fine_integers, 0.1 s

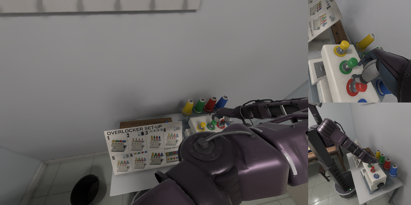R 85 -554 248, 0 0 -100, 100 -4 0, 18, tips 13 18 104, 13 61 105, 6 36 63, -8 34 56, -18 33 50. Base. Head -45 46. Camera 106 -61 751, 49 -49 -72, -71 -71 0
8475,-55351,24834,22623,21784,89,1814,1286,1807,10441,1260,6140,10544,554,3623,6257,-809,3367,5577,-1827,3323,4968,0,0,0,-7845,8035

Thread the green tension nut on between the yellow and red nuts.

10820,-54440,24868,22622,21764,54,1755,1335,1846,10436,1260,6040,10544,550,3633,6189,-809,3370,5589,-1817,3323,4973,-27,-8,0,-7822,8040
